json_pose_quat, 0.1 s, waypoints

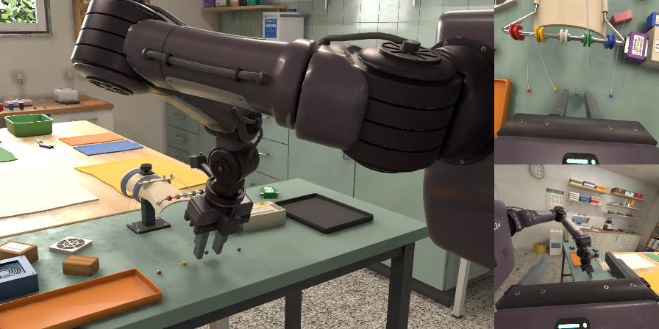R 360 -114 365, 14 99 -7, 97 -13 22, 110. L 552 212 26, 42 6 -91, 13 -99 0, 30. Camera -300 572 431, 86 -44 -25, -46 -89 0
{"right": {"position": [0.360, -0.114, 0.365], "rotation": [0.385, -0.496, -0.537, -0.563], "gripper": 0.110}, "left": {"position": [0.552, 0.212, 0.026], "rotation": [0.015, -0.974, -0.065, -0.214], "gripper": 0.030}}

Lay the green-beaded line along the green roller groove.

{"right": {"rotation": [0.385, -0.496, -0.538, -0.563]}, "left": {"rotation": [0.015, -0.975, -0.065, -0.211]}}
